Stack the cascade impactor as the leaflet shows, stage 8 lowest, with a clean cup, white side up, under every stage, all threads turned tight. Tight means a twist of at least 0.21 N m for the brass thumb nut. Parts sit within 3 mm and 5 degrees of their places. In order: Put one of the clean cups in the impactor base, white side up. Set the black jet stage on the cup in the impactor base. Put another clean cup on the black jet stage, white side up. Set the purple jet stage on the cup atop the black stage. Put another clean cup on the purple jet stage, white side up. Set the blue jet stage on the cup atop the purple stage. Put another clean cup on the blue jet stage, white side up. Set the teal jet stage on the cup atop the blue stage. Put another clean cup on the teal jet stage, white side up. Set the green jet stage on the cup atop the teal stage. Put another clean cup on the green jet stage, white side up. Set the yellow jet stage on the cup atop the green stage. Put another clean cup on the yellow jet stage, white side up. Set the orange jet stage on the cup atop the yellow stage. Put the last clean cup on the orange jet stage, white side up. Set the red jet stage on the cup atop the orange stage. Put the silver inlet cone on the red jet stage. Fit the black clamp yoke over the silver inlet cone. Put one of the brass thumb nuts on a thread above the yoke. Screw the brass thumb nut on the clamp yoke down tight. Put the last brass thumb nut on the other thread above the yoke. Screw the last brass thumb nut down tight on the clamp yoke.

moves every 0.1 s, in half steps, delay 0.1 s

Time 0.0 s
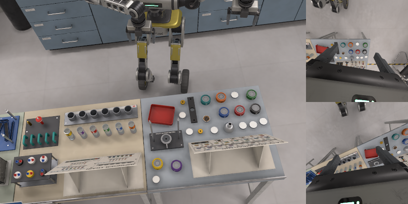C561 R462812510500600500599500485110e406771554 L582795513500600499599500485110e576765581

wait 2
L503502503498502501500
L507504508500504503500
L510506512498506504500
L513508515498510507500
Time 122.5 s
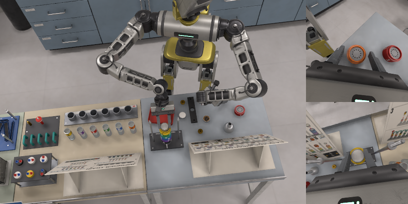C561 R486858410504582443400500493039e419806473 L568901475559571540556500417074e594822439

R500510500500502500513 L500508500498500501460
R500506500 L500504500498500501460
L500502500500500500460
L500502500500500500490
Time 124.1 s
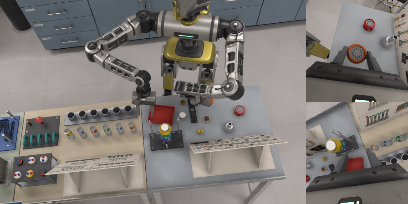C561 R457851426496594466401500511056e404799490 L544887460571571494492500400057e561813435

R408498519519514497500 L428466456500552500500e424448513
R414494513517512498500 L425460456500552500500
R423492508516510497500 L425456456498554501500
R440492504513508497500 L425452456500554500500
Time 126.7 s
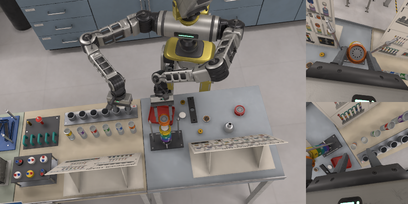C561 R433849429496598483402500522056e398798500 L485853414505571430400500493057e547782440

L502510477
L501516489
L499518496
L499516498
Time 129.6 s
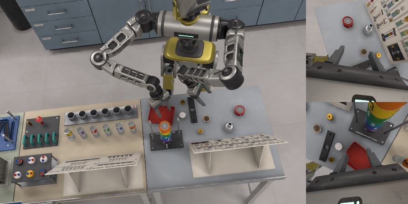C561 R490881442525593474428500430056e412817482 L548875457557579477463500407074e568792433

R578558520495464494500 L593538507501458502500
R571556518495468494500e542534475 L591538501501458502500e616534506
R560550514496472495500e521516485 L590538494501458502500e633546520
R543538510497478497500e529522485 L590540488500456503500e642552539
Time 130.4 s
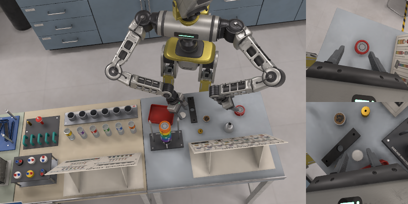C561 R512899447538591481456500410056e424827476 L586891455556582514523501403074e616807447

L531516487498484501500
L515508493
L503502497500498500500
hold
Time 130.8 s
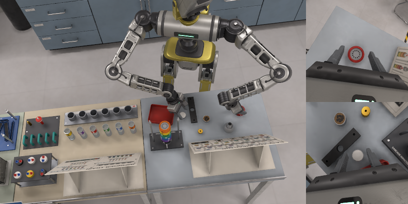C561 R511899447538591481456500410056e424827476 L591894452554582519532500405074e620808450

hold
R498506501500498500500
R500512503502498499500
R500518503
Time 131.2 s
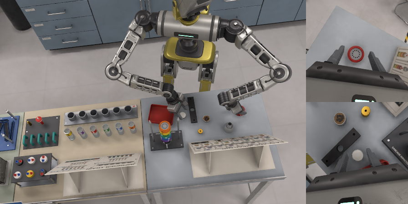C561 R511899447538591481456500410056e424827476 L591894452554582519532500405074e620808450

R498518501
R500516500
R500512500
hold
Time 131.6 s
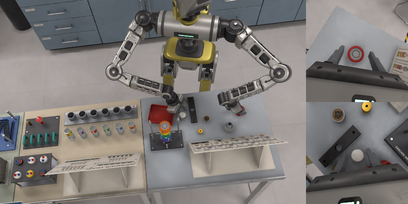C561 R511903448538591482456501410056e425829477 L591894452554582519532500405074e620808449

hold
R500500500500500500460
R500500500500500500460
R500500500500500500460
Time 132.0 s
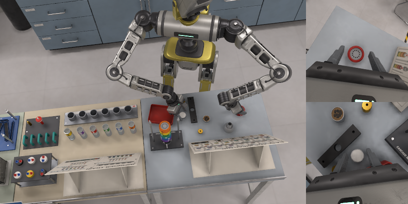C561 R511903448538591482456501410039e425829477 L591894452554582519532500405074e620808449

R500500500500500500490
R500498500500500500490
R500488500500500500490
R497474500
R489456496500506500500
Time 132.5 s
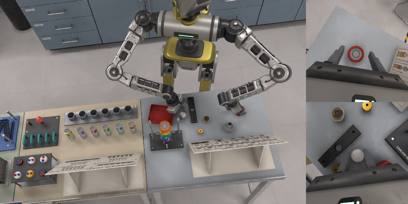C561 R511902448538591482456501410038e424828476 L591894452554582519532500405074e620808449

R479440494500510500500
R463426487500518500500
R447418482500528500500e455448518
R438414477500534500500
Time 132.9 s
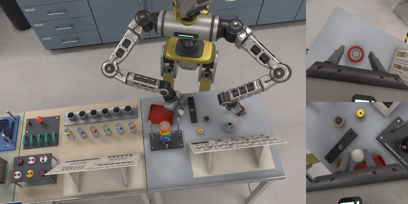C561 R505888446536591478447500415038e417820479 L591894452554582519532500405074e620808449

R438414474500536500500
R441414469501536502500
R448414461501534502500
R457414450500534500500
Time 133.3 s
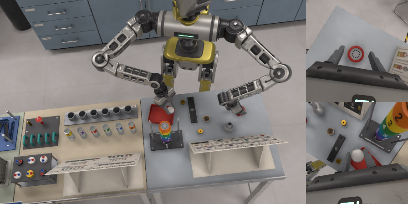C561 R492869439529591469427500432038e409810484 L591894452554582519532500405074e620808450

R460420442500534500500
R465436438500530500500
R471452438500526500500e513470484
R478470450500520500500
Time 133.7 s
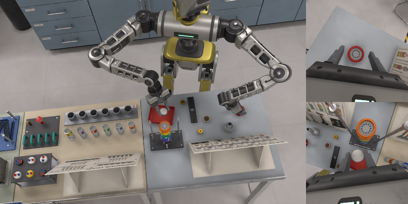C561 R484854427521591464413501451038e410802482 L591894452554582519532500405074e620808450

R486482465498514501500
R492492481
hold
hold
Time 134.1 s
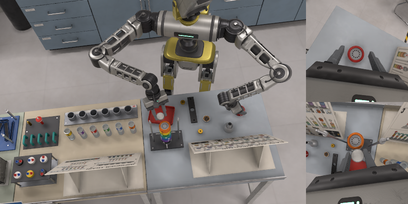C561 R481850420518591462409500459038e411801481 L591894452554582519532500405074e620808450

hold
R507502489500502500500 L500504500
R513502475 L502510499
R518502463 L502516499
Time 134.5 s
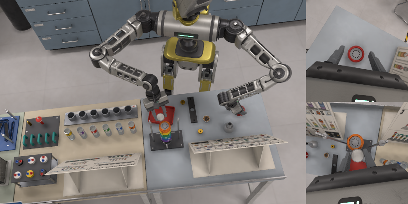C561 R483851418517591461409500459038e413801479 L591895452554582519532500405074e620809449

R519500460 L500518500
R515502466 L500520500
R512506474 L500520500
R508512485 L499520498
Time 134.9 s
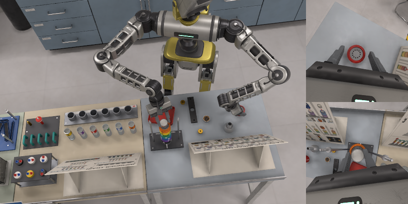C561 R486851411517591462409500459038e418802474 L591899452554582519532500405074e619811449

R502514493 L500516500
R500512497 L500512500e502516506
R500510500 L500508500e508516509
hold
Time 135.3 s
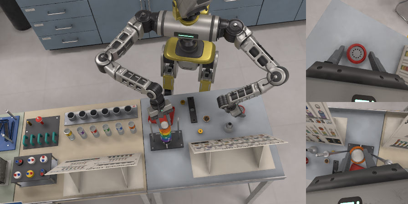C561 R487854410517591461409500459038e419803474 L591902452554582519532500405074e619814449

hold
hold
R500502500500502500514 L500500500500500500460
L500500500500500500460
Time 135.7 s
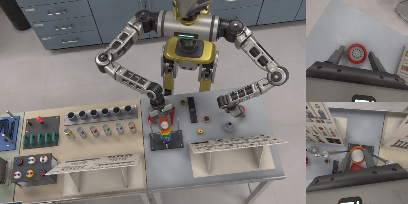C561 R486854410517590461408500460038e419803474 L591902452554582519532500405059e619814450

L500500500500500500460
L500500500500500500490
R500494503 L497494500500500500490
R498482504 L496482498500502500490
R492476515 L489470496499508498500
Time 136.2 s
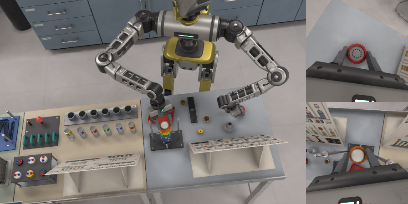C561 R486853410517591461408500460052e418803474 L591901452554582519532500405057e619813450

R480478533497502500500 L476462494499516498500
R465494551495504497500 L460460490500524500500
R451520563492508497500 L447460485500532500500
R436536563492510497500 L439464481500538500500
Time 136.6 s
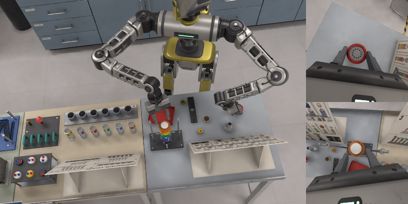C561 R481851418517589458407500462052e409803483 L585894450556582511519500402057e614811446

R421534552492510497500e439514589 L438470482500540500500
R409530538492512497500e446506594 L438472482500538500500
R404530530492512497500 L436474484500538500500
R402530521493512498500 L435476482500538500500
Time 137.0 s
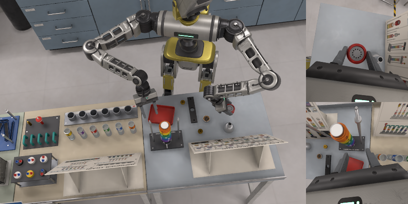C561 R463858428516586451405500470052e397805503 L571887446557582494490500401057e602810439

R401532514493510498500 L433476481500538500500
R406528504494508500500 L432476482500538500500
R414524498494506500500 L429472482500538500500e433482484
R431518493497504500500 L423468481500538500500e433468484
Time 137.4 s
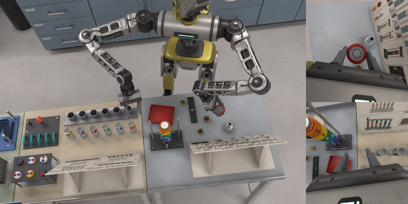C561 R443864430513583445403500477052e393806518 L557882442553582478462500408057e589807435

R449512493499504498500 L418464481500538500500e423452487
R471506494 L412460481500538500500e424454491
R487502498 L408454482500538500500e431462499
L406452480501538502500e437468504
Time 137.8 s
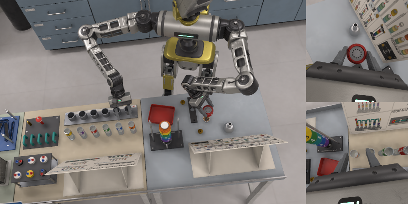C561 R434866429513582444402501479052e392806521 L539874438545582464438500422057e573798433

R500498500498500501500 L408454482500538500500e446466504
L411456482498540501500
L416458482498540501500
L418460481500538500500
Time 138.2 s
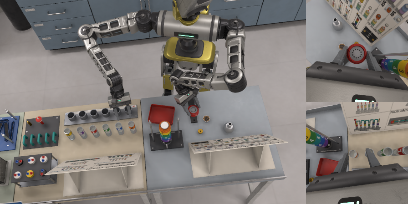C561 R433866429512582444402500479052e392806521 L519864434533582453418500443057e562791434

L418460481500538500500
L416460482500538500500
L415460481500538503500
L418462481500536503500
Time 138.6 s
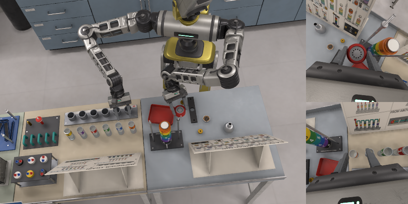C561 R433866429512582444402500479052e392806521 L501855429519582446405501468057e555787436

L426464482498532501500
L441472487500526500500
L458480491500518500500
L474488494500510500500
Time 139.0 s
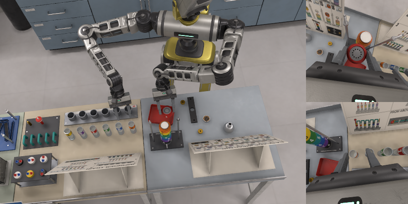C561 R433866429512582444402500479052e392806521 L487849426506582443401500490057e550784438

L489494496498504501500
hold
hold
hold
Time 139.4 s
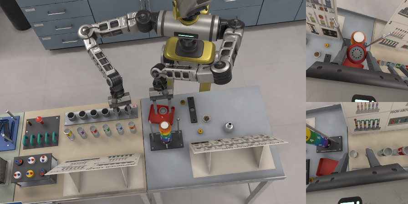C561 R433866429512582444402500479052e392806521 L485847425504582442400500493057e550784439

L501500483
L503500466502500499500
L502500451e513498497
L503500445e513498497
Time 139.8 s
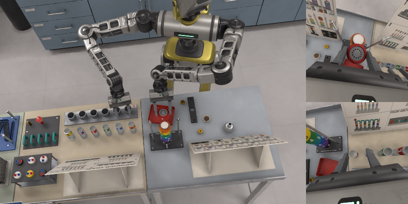C561 R433866429512582444402500479052e392806521 L485848420504582443400500493057e552784438

L504502449
L503506461
L502510475
L501514489
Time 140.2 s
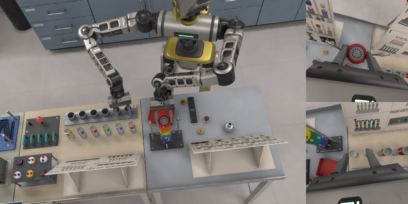C561 R433866429512582444402500479052e392806521 L486848410504582443400500493057e553786437

L500518497
L500518500
L500514500
L500508500500502500513
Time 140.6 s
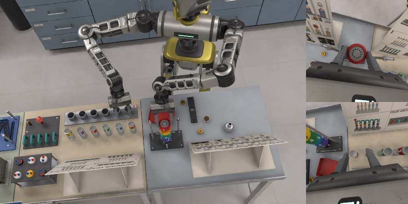C561 R433866429512582444402500479052e392806521 L486852410504582443400500493057e553788437

hold
hold
L500502500
L500500500
L500490500
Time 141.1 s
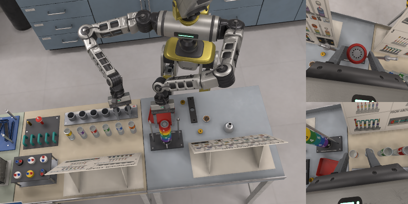C561 R433866429512582444402500479052e392806521 L486853410504582443400500494070e553788437

L498476501501500502500
L499460498503500500500
L500448494506502500500
L501436489510504499500
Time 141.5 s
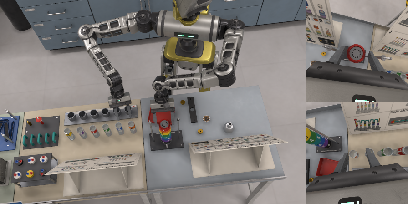C561 R433866429512582444402500479052e392806521 L486847409504583444400500494070e555785437

L504428483513508500472
L510424475518510500500
L524424469521510500500e533470501
L549438465523512499500e553476497
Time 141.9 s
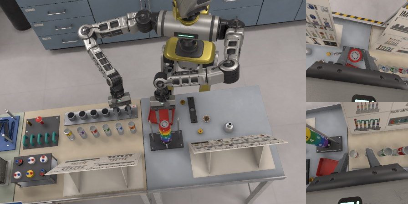C561 R433866429513582444402500479052e392806521 L487831405500589454400500500042e560778437

L575460470523514499500e573490493
L594492477517512498500e592508490
L603520488510510499500e603516494
L602538496507512499500e605522499
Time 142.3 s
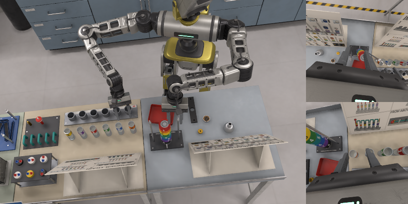C561 R433866429513582444402500479052e392806521 L504825400497594467400500509042e579779436

L600544503504514499500e604524508
L597548506504516499500
L597550509504518499500
L595552513503520500500
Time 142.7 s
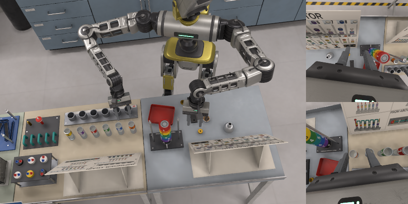C561 R433866429513582444402500479052e392806521 L526835401494595471402500520042e601785439

L594554517502522499500
L589560524503522497500
L584564528503520497500
L577570531503516500500
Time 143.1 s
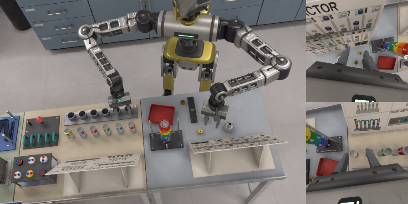C561 R433866429513582444402500479052e392806521 L545847405490596473407500536042e620793449

L571576537503514500500e563528552
L565580542502510499500e554524551
L559582544502506499500
L553584547502504499500
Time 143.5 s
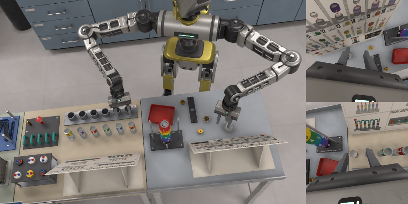C561 R433866429513582444402500479052e392806521 L560864414488596476410500544042e632799460

L549584548
L541576544502500499500
L531566536502498499500
L522550529
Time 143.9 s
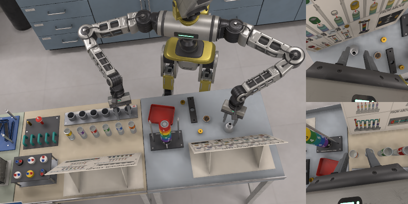C561 R434866429513582444402500479052e392806521 L570881423488597477411500545042e637804467

L514532520500498500500
L508516509
hold
hold
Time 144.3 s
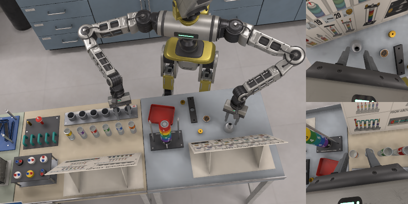C561 R433866429512582444402500479052e392806521 L572887427489597477410500544042e638805469

L500500500
hold
L497506497
L496514495
L496522495
L496526498501498502500
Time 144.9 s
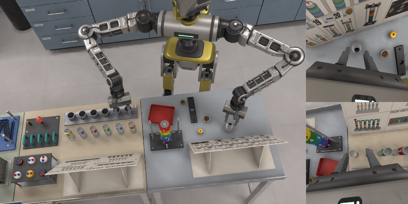C561 R433866429512582444402500479052e392806521 L572889426489597477410500544042e637806467

L499528498
L500526500500500500500
L500518500
L500512500
